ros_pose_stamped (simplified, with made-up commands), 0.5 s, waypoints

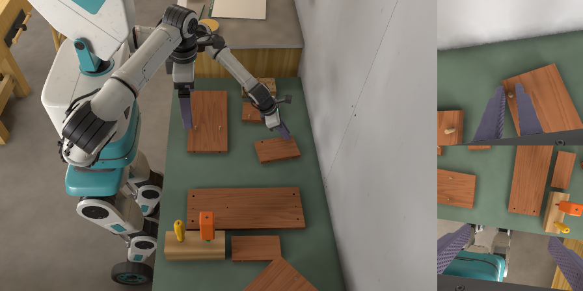R 342 -148 457, 0 0 -100, 0 -100 0, 128. L 694 92 42, 49 0 -87, 0 -100 0, 18. Base. Camera 420 -864 1180, 0 62 -78, 100 -1 -1
right_pose: {position: {x: 0.3421, y: -0.1479, z: 0.4572}, orientation: {x: -1.000, y: 0.000, z: 0.000, w: 0.000}}
right_gripper: {position: 0.1280}
left_pose: {position: {x: 0.6943, y: 0.0922, z: 0.0419}, orientation: {x: -0.968, y: 0.001, z: -0.253, w: 0.000}}
left_gripper: {position: 0.0181}
base: {forward: 0.0000, left: 0.0000, turn_left: 0.000}

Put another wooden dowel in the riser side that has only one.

right_pose: {position: {x: 0.3421, y: -0.1478, z: 0.4563}, orientation: {x: -1.000, y: 0.000, z: 0.000, w: 0.000}}
left_pose: {position: {x: 0.6902, y: 0.1112, z: 0.0691}, orientation: {x: -0.969, y: 0.000, z: -0.249, w: -0.003}}
base: {forward: -0.0003, left: 0.0000, turn_left: 0.000}
